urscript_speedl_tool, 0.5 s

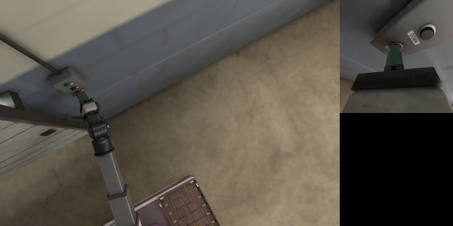R -385 1093 207, -48 17 86, 34 -87 36, 0. Camera 2248, 1 99 12, 100 -1 0

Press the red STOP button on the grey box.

speedl(in_tool([0.001, 0.003, 0.019, 0.00, 0.00, 0.00]), a=5)
rq_move(255)
